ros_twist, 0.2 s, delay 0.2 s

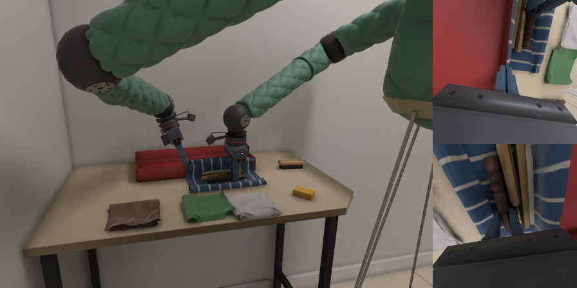R 651 17 19, 8 -4 -100, 89 -44 9, 19. L 784 130 65, -36 -19 -91, -84 49 23, 1. Base. Camera -55 697 417, 73 -62 -28, -65 -76 0

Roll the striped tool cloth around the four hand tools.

right_twist: {linear: {x: 0.003, y: -0.003, z: 0.029}, angular: {x: 0.00, y: 0.00, z: 0.00}}
right_gripper: {position: 0.010}
left_twist: {linear: {x: 0.000, y: 0.000, z: 0.000}, angular: {x: 0.00, y: 0.00, z: 0.00}}
left_gripper: {position: 0.000}
cmd_vel: {linear: {x: 0.000, y: 0.000}, angular: {z: 0.00}}
